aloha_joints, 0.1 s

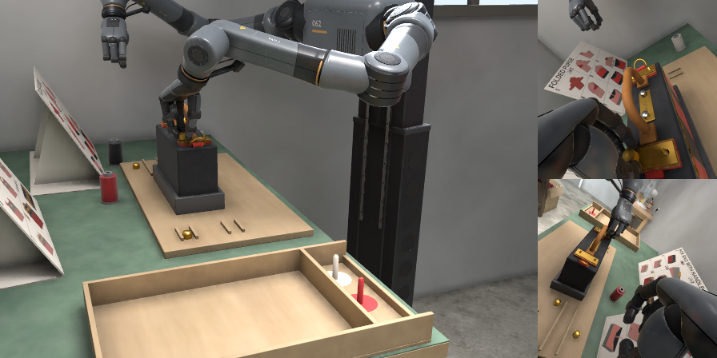R joints 31 71 -2 94 101 -91 -38, 561 -383 284, 0 0 -100, 50 87 0, 9, tips 17 29 107, 25 64 109, 6 44 75, -13 40 67. L joints 60 44 -47 94 92 -71 -30, 599 35 194, 0 0 -100, -12 99 0, 13, tips 18 -33 123, 25 -63 124, 6 -63 124, -14 -43 56. Torso joints 698. Base. Camera 1210 1171 519, -57 -76 -32, -80 59 1
[1.053, 0.775, -0.817, 1.640, 1.600, -1.240, -0.524, 0.14, 0.018, -0.033, 0.123, 0.025, -0.063, 0.124, 0.006, -0.063, 0.124, -0.014, -0.043, 0.056, 0.548, 1.235, -0.042, 1.641, 1.759, -1.580, -0.667, 0.09, 0.017, 0.029, 0.107, 0.025, 0.064, 0.109, 0.006, 0.044, 0.075, -0.013, 0.040, 0.067, 0.698, 0.000, 0.000, 0.000]

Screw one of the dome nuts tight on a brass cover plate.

[0.978, 0.825, -0.834, 1.826, 1.279, -1.153, 0.011, 0.16, 0.018, -0.033, 0.122, 0.025, -0.066, 0.124, 0.006, -0.066, 0.124, -0.013, -0.043, 0.056, 0.546, 1.235, -0.041, 1.641, 1.760, -1.580, -0.667, 0.09, 0.017, 0.028, 0.108, 0.025, 0.064, 0.109, 0.006, 0.044, 0.075, -0.013, 0.040, 0.067, 0.698, 0.000, 0.000, 0.001]
